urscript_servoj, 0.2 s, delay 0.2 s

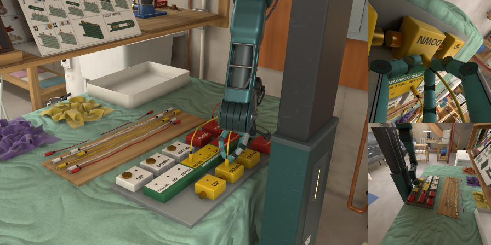R joints 71 -31 127 2 -101 -160, 121 1 874, 2 70 -71, 1 71 70, 13, tips 0 -24 152, 9 5 149, -9 5 149. Torso joints 771. Base. Camera -465 1075 1549, 53 -74 -42, -81 -59 2
servoj([1.2383, -0.5420, 2.2206, 0.0324, -1.7545, -2.7864])
rq_move(232)
set_thumb([0.000, -0.024, 0.152])
set_index([0.009, 0.005, 0.149])
set_middle([-0.009, 0.005, 0.149])
set_torso([0.771])
set_base([0.000, 0.000, 0.0000])

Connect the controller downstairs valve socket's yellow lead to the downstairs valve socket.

servoj([1.2420, -0.5443, 2.2408, 0.0283, -1.7639, -2.7899])
rq_move(255)
set_index([-0.003, -0.001, 0.142])
set_middle([0.004, -0.001, 0.142])
set_torso([0.769])
set_base([0.000, 0.000, -0.0001])
